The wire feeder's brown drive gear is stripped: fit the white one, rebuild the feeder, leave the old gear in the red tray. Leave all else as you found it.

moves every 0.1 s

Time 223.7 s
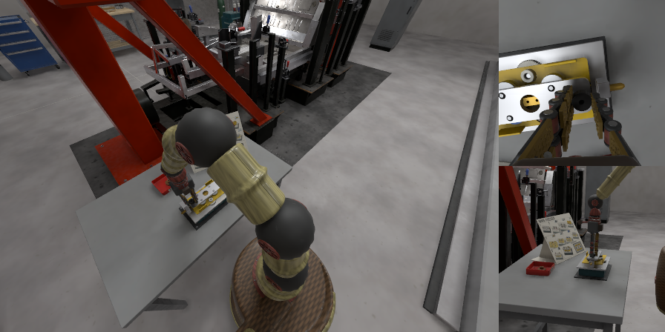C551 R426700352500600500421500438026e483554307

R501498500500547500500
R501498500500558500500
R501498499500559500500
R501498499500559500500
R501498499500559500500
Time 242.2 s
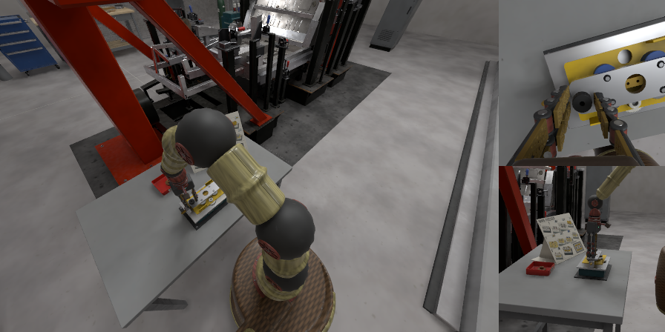C551 R426700352501600500578500563036e483554307

R502499500500441500500
R501498500500441500483
R501498500500441500500
R501498499500445500500
R502499499500465500500
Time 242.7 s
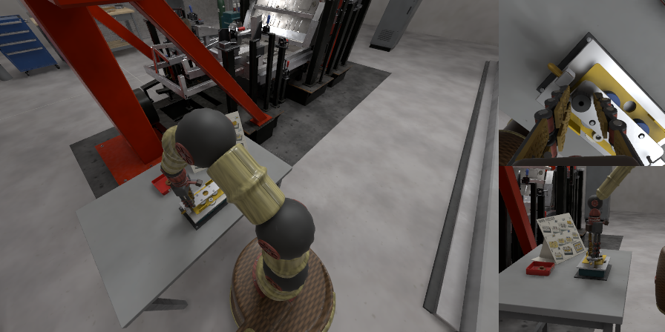C551 R426700352501600500489500599032e483554307

R502498500500486500500
hold
hold
hold
R501498500500500500492
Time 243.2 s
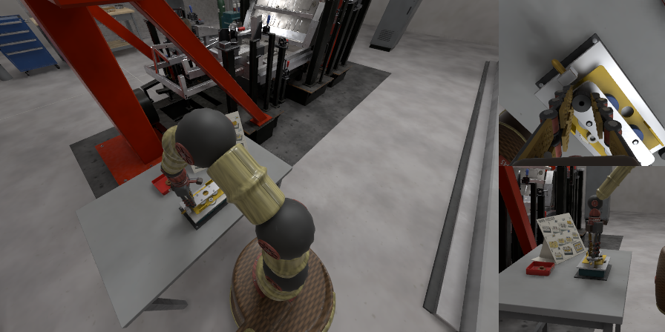C551 R426700352501600500483501599025e483554307

hold
hold
R501498500500524500500
R501498500500547500500
R501498500500558500500
R501498500500558500500
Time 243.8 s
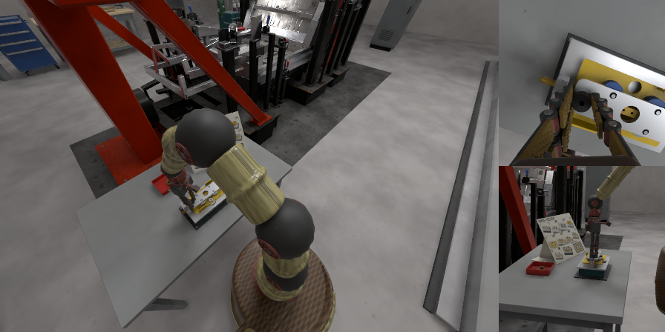C551 R426700352501600499545500590025e482554307

R501498500500559500500
R501498500500559500500
R501498500500559500500
R501498500500559500500
R501498500500559500500
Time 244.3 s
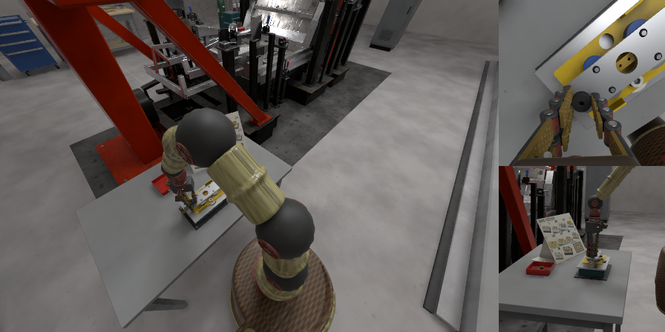C551 R426700352500600499600500506025e482554308

R500498500500557500500
R500498500500551500500
R500498500500545500500
R500498500500542500500
R500498500500542500500
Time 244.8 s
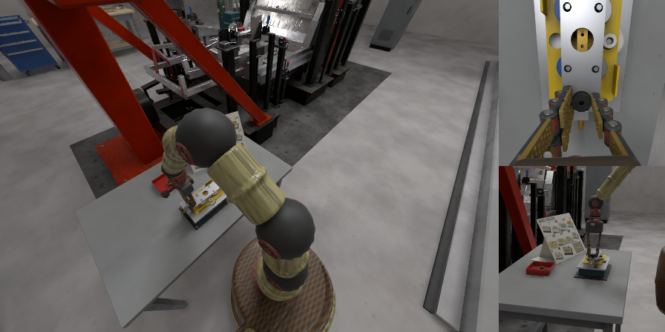C551 R426700352500600500571500430026e483554308

R500498501500542500500
R501497501500540500500
R501497501500526500500
hold
R501497501500503500500
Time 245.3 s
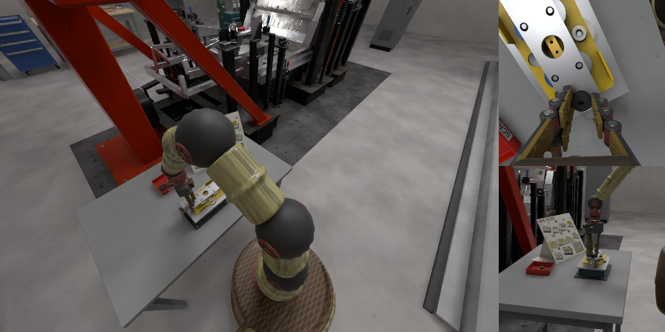C551 R427701352501600499535499406025e483554308

hold
hold
R501497501500501500515
R501497501500501500513
hold
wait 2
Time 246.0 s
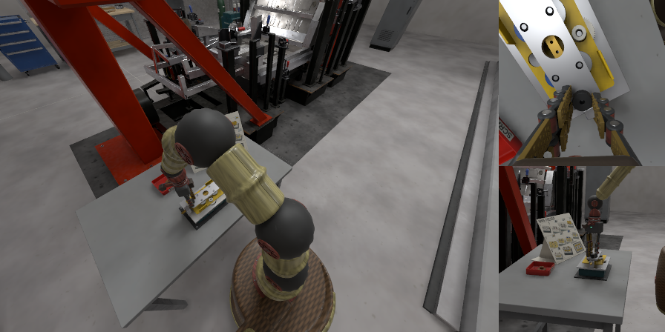C551 R426700352501600499534499406032e483554308

hold
R502497499
R502489499
R502480501500499500507
R506470507500496501500
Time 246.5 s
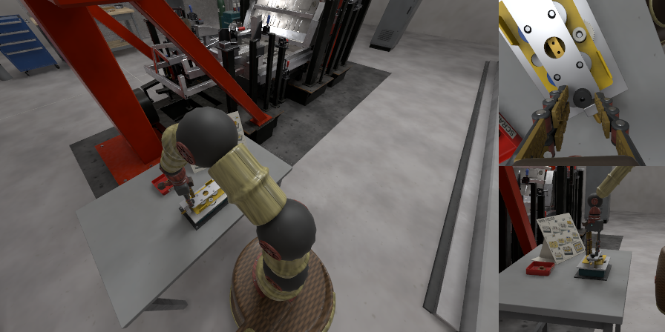C551 R427697352501600499534499406038e484553306

R512466514500490500500
R522468529500477500500
R531475542500466500500
R536484550500459500500
R538490553500457499500
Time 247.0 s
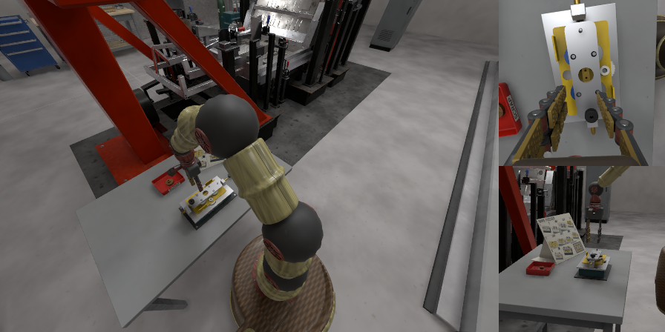C551 R437683368500600499571500430046e494548309

R539497552500456499500
R538502552501456499500
R538509552501455500500
R537516550501455500500
R535526547501456499500
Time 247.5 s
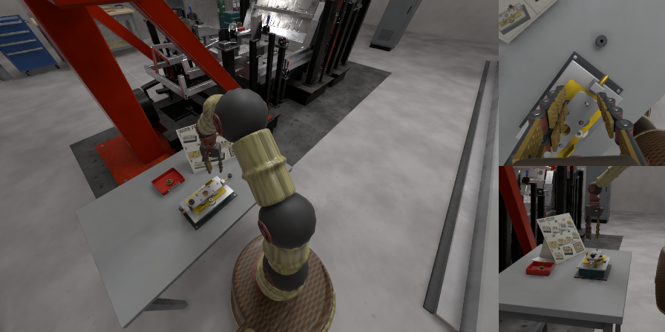C551 R456686395500600498600500501045e498553323

R532534543501456499500
R527543536501455500500
R521549528502455500500
R514549517502457500500
R507543508502459500500
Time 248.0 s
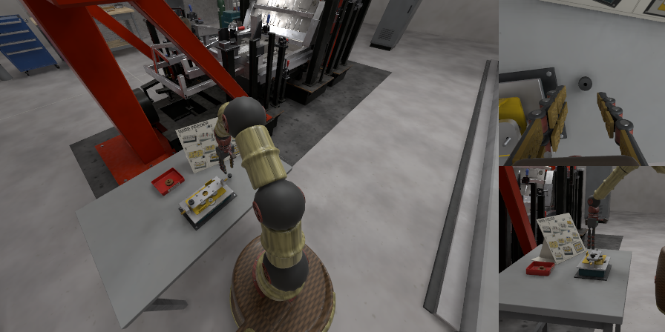C551 R468708411500600498570501571045e498568340

R503531502501468500500
R501520500501479500500
R499509499501490500500
hold
R499499498501499500500
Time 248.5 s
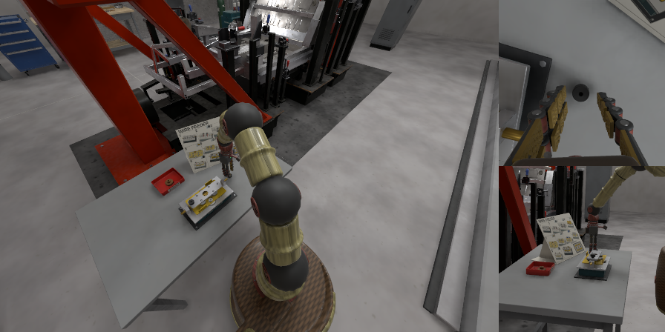C551 R469718413500600499542501591046e497574345

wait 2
R500498499
hold
R500498498
R499498498
R499498498
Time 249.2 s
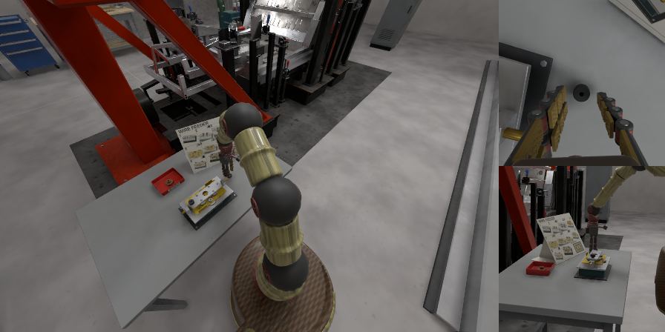C551 R469718412500600499542501591046e497574345

hold
hold
R500502499
R499507499
R499512498
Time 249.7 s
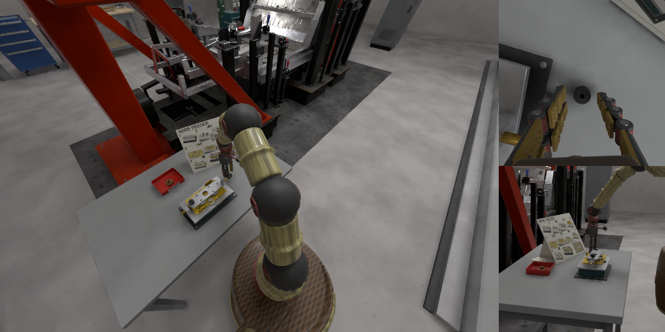C551 R468720413500600499542501591046e497575345

R500513499
R501511499
R501508499
R500504499
R500502498501500500473
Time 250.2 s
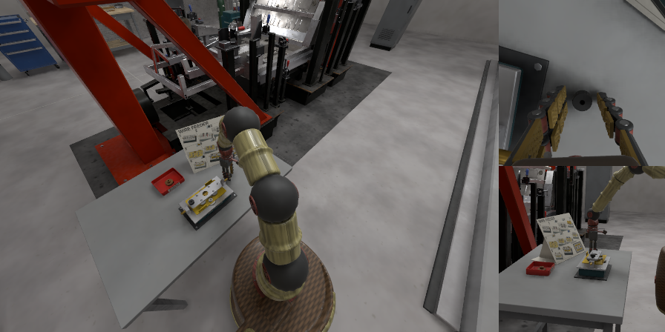C551 R468726412500600499542501591045e496578347

R500500499
hold
hold
R500498499
hold
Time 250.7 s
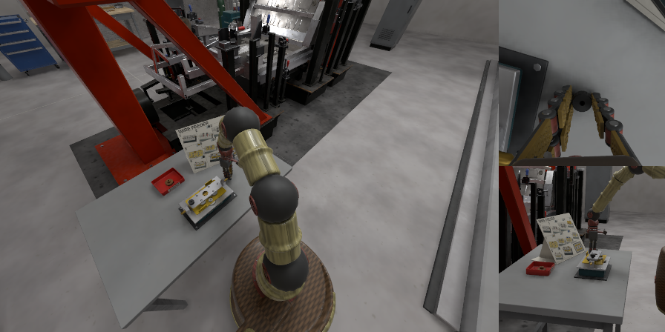C551 R468726412500600500542500591026e496578347

hold
hold
hold
R500498499500500500492
R500496499
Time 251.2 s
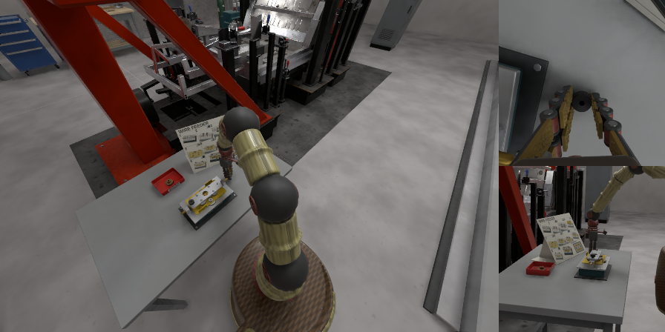C551 R468726412500600500542500591026e496578347

R500489499
R500479498500498500500
R500466497500487500500
R499458496500475500500
R498452492500460500500
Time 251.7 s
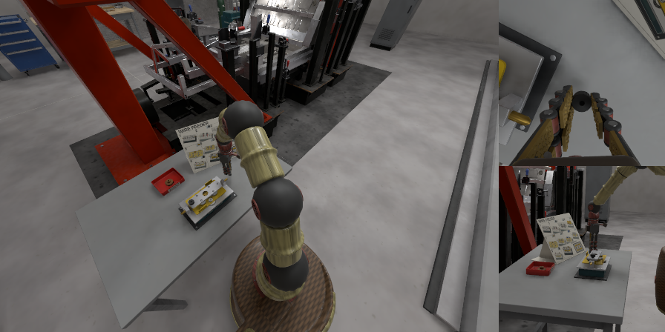C551 R468712412500600500519500598025e498571342

R495449489500450499500
R492449482500445499500
R490453475499444499500
R486463465499444499500
R483473460499444500500
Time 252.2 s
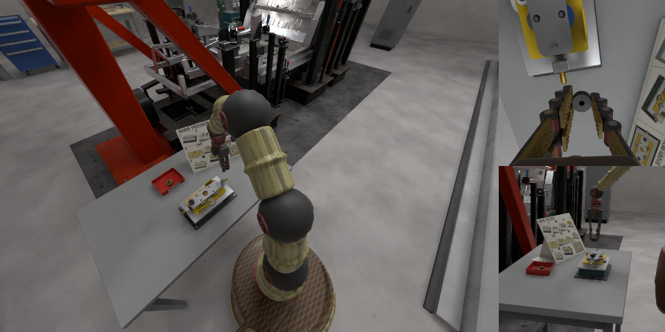C551 R463690400500600501429500570025e500556327

R482488456499443500500
R483500457499443500500
R486510464499445499500
R490514474499448500500
R495513485499459500500
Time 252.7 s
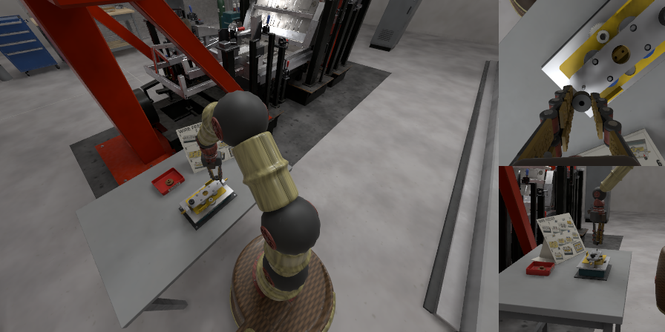C551 R456692384501600500401501489025e498552318

R498511492499473501500
R500504497500486501500
hold
Re496500506
hold
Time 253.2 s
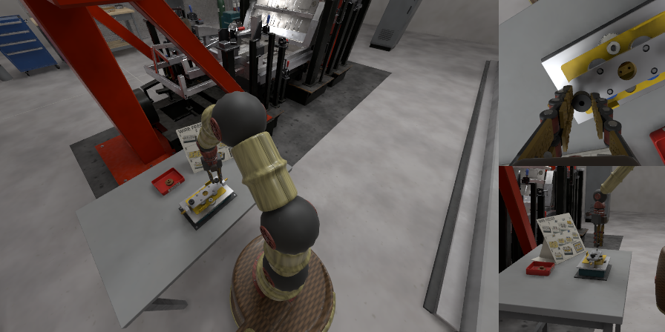C551 R455695382500600500407500464025e497552318

hold
R501501500
R502503500
R502504500499500499500
R501505500
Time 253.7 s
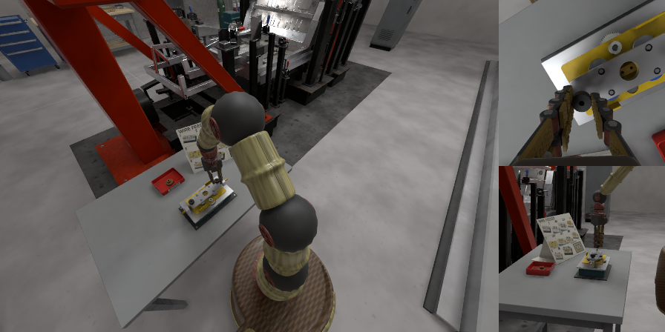C551 R456697382501600499407501464025e496553319

R500505500500500500500
R501504499
R501502499
R501502499
R501502500
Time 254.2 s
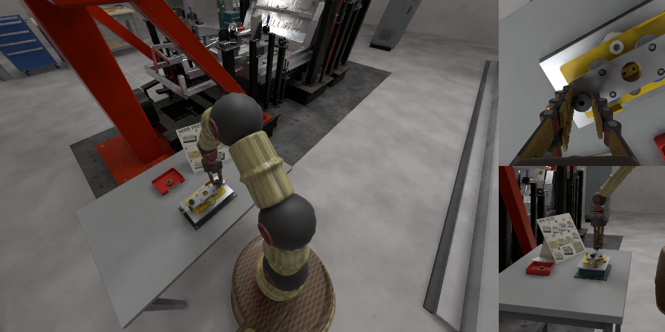C551 R456699382501600499407500464025e495554321

R501502500
hold
hold
R501500500500523500500
R501500500500547500500
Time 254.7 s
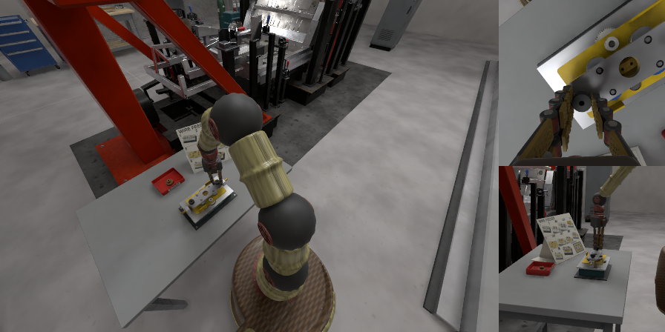C551 R455699382501600499403500475025e495555321

R501500500500558500500
R501500500501559500500
R501500500501559500500
R501500500500560500500
R501500500500560500500
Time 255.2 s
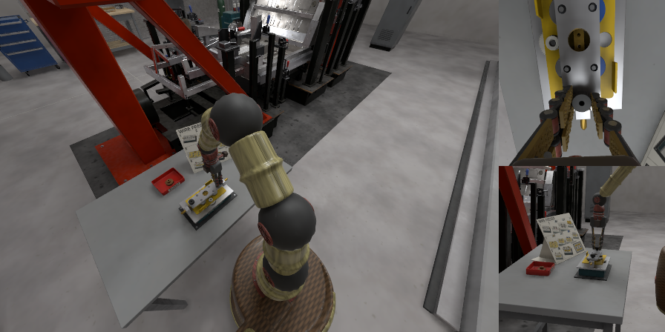C551 R455700382500600499437501578025e495555321

R501500500500559500500
R501500500500559500500
R501500499500560500500
R501500499500560500500
R501500499500559500500
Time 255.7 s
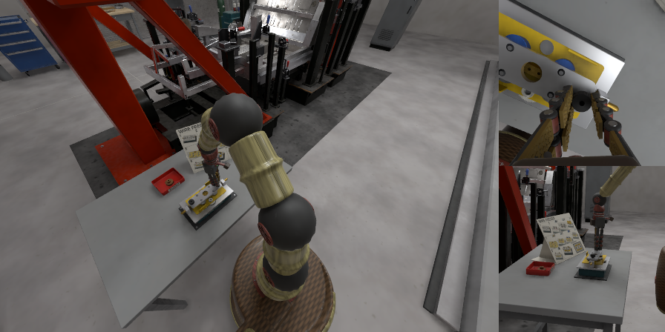C551 R455700382500600499526500597025e495555321

R501500499500559500500
R501500499500559500500
R501500499500559500500
R501500499500560500500
R501500499500560499500
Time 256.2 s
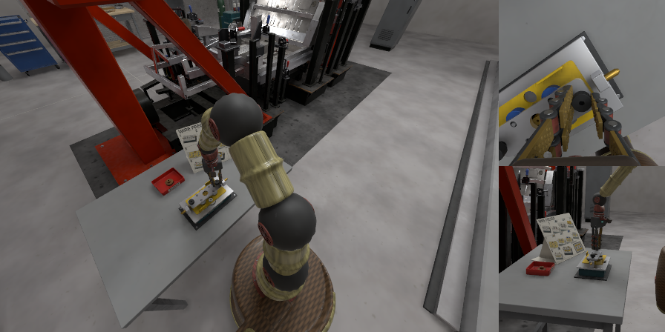C551 R455700382500600499599500516025e495555321

R501500499500559499500
R501500499500559500500
R501500499500560500500
R501500499500560499500
R501500499500559499500
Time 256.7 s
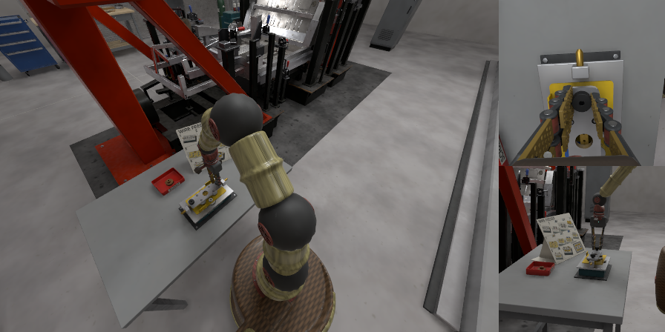C551 R455700382500600499563499422025e495555321

R501500499500559500500
R501500499500559500500
R501500500500560499500
R501500500500560499500
R501500500500559500500
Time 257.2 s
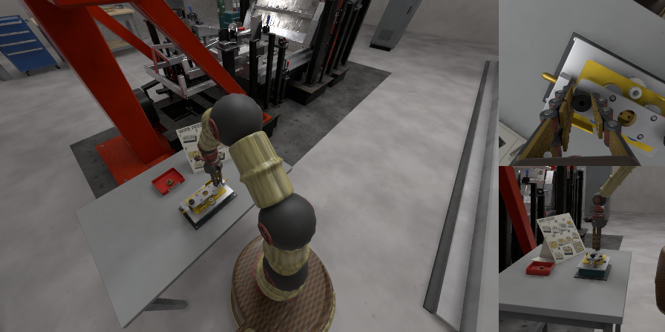C551 R456700382501600499474499403025e495555321

R501500500500555500515
R501500500500536500510
R501500500500515500500
hold
hold
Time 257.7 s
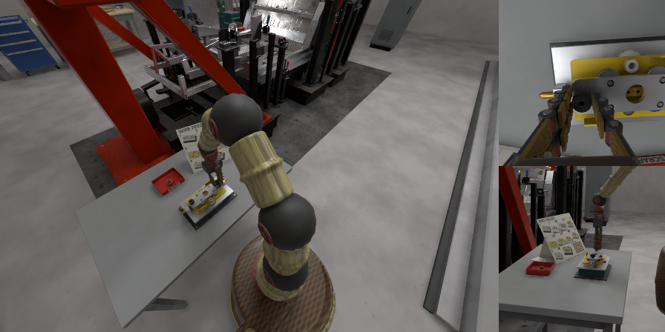C551 R456700382500600499429500429031e495555321

hold
hold
hold
R501498499500496500500
R500498499500477500500
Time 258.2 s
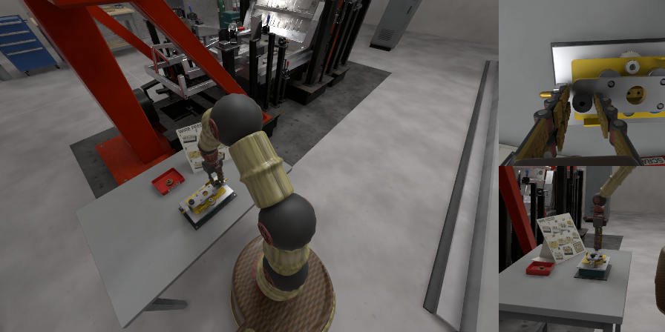C551 R456700382500600499433500426036e495555321

R500498499500456500500
R501498500500444500500
R501498500500442500500
R501499499500441500500
R501499499500441500500
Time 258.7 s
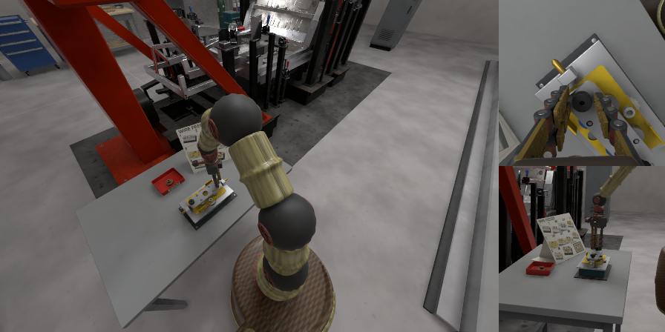C551 R456700382501600499515499401036e495555321

R501499499500441500500
R501498500499441500500
R501498499499441500500
R501498500500442501500
R501499499500442501500
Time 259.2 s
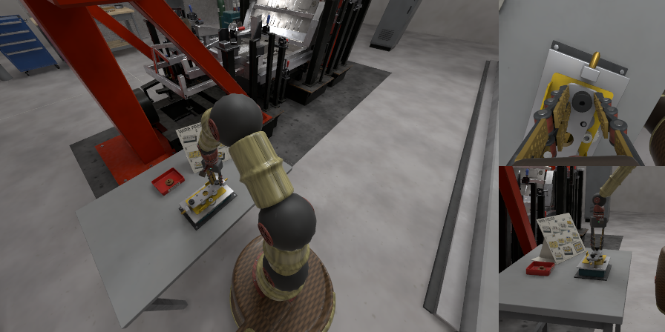C551 R456700382500600500596499473036e495555321

R501499499500441500500
R501498499500441500500
R501498500500441500500
R501498500500442500500
R501499500500442500500
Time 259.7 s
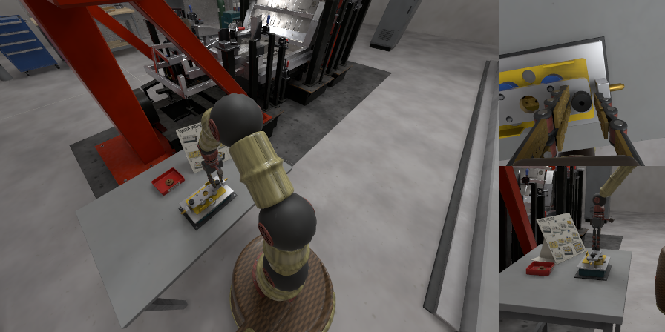C551 R456700382501600500571500570036e495555321

R501499499500441500500
R501499499500441500500
R500498499500441500500
R500498500500442500500
R501498500500442500500
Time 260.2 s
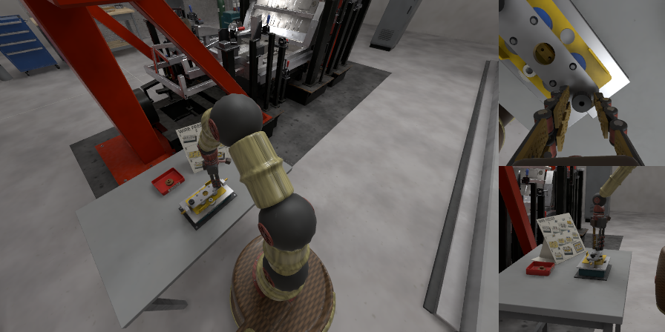C551 R455700382501600500485500599036e495555321

R501499499500441500500
R501499499500441500500
R501498499500441500500
R501498500500442500500
R501498500500442500483
